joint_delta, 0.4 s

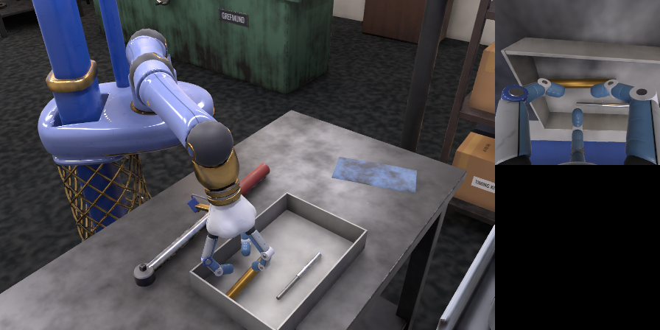R joints -94 -77 -123 29 -50 74 -82, 278 -672 847, 18 -16 -97, 94 33 12, 42, tips 0 -29 133, 25 15 133, -25 15 133. Torso joints 470. Camera 256 -1246 1467, 5 82 -57, 100 -8 -3

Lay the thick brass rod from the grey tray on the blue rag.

R512477496533489457512501t500500499i501500501m500500500
